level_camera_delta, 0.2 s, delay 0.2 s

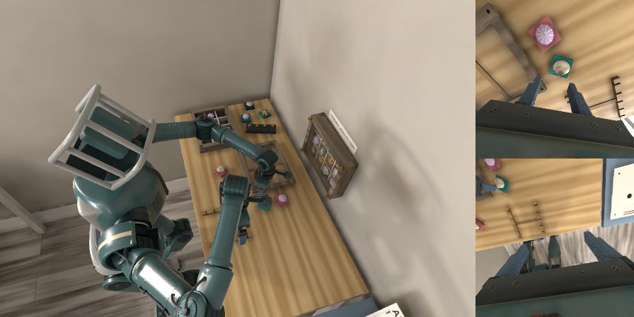R -2 859 422, 0 100 0, 28 0 -96, 110. L 113 1090 691, 0 100 -1, -42 -1 -91, 52. Base. Camera 1180, 0 78 62, 100 0 0

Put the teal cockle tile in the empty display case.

R500500500 L510507482500503500500 B500500500
